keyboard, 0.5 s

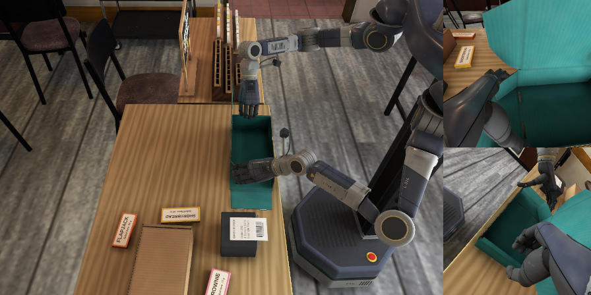R 121 939 991, 0 99 13, 3 13 -99, 32, tips 15 23 124, 21 70 125, 4 70 125, -12 71 121, -27 73 109. L 124 987 753, -3 81 58, 98 -8 16, 96, tips 16 36 106, 21 -129 107, 4 -131 108, -13 -131 104, -31 -125 83. Base. Camera 1843, 0 76 65, 100 0 0

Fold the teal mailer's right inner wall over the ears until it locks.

R> a5 f1 w13 i4 e3 l1 L> thumb -1 0 0 index 0 -1 0
